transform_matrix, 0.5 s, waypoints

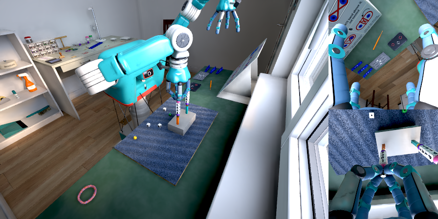R 513 -252 194, 0 0 -100, 78 63 0, 8, tips 0 -10 123, 10 0 123, 0 11 123, -11 0 123. L 522 162 368, 0 0 -100, 0 -100 0, 126, tips 0 73 123, 73 0 123, 0 -73 123, -73 0 123. Base. Camera 767 -691 514, -48 64 -60, 82 57 -5
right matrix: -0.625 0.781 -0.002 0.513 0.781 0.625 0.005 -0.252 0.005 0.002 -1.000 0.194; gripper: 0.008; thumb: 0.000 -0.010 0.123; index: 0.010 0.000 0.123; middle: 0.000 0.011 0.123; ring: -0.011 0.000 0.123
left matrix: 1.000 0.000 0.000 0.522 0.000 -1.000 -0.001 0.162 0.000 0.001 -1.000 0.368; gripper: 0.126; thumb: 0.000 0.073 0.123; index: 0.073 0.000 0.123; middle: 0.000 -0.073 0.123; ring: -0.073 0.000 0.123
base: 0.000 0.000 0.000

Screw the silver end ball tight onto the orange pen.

right matrix: -0.496 0.868 -0.002 0.513 0.868 0.496 0.005 -0.252 0.006 0.001 -1.000 0.192; gripper: 0.000; thumb: 0.000 -0.002 0.119; index: -0.001 0.000 0.117; middle: 0.000 -0.001 0.117; ring: 0.001 0.000 0.117
left matrix: 1.000 0.000 0.001 0.522 0.000 -1.000 -0.001 0.163 0.001 0.001 -1.000 0.368
